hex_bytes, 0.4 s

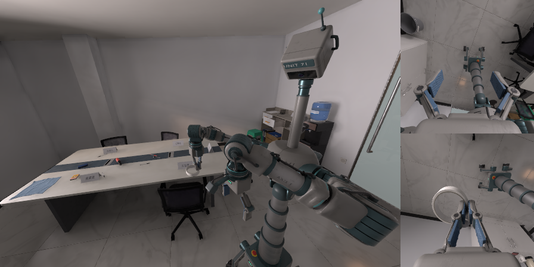R -39 452 646, 1 100 0, 90 -1 43, 6. L 98 397 337, 0 100 -1, -42 0 91, 96. Base. Camera 1026, -2 36 93, 100 6 0

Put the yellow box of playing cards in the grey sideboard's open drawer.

800800800800800800FEE800800800800800800000E367AC72A
